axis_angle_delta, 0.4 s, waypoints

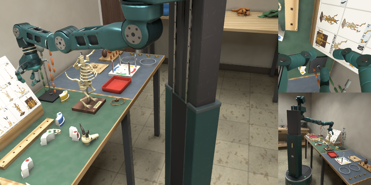R 454 -502 1023, 25 -31 -92, 41 -82 39, 36, tips 0 -26 152, 23 13 153, -23 13 152. Base. Camera 420 764 1592, -33 -80 -50, -91 41 -4

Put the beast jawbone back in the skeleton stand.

position: -0.8 3.2 -5.1; rotation: -0.08 0.39 0.92 32.7; gripper: 3.6; thumb: 0.0 0.0 0.0; index: 0.0 0.0 0.0; middle: 0.0 0.1 0.1
base: 0.0 0.0 0.0
